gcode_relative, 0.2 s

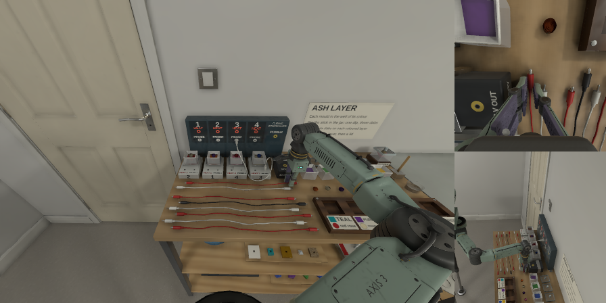R 736 -272 824, 0 -3 -100, -100 -1 0, 11. Base. Camera 244 1 1344, 81 1 -59, 2 -100 0

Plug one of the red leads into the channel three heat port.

G91 G1 X3.6 Y5.5 Z36.9 A0.1 B0.0 C1.5 S0.0
